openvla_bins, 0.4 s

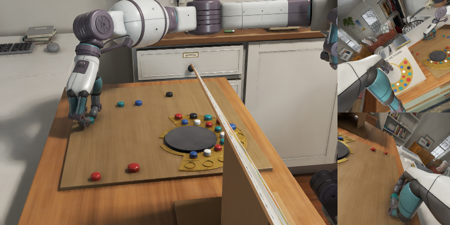R -209 24 1056, 2 91 42, -30 41 -86, 8, tips 24 36 133, 27 75 135, 9 55 91. L 287 -87 539, 2 90 43, 99 -8 11, 119, tips 21 14 152, 30 -130 154, 6 -130 154. Base. Camera 479, -2 -90 -43

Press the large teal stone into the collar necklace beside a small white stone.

156 113 113 128 130 129 0 128 130 128 128 126 128 128 128 124 128 128 128 128 128 128 255 128 128 128 128 128 128 128 128 128 128 128 128
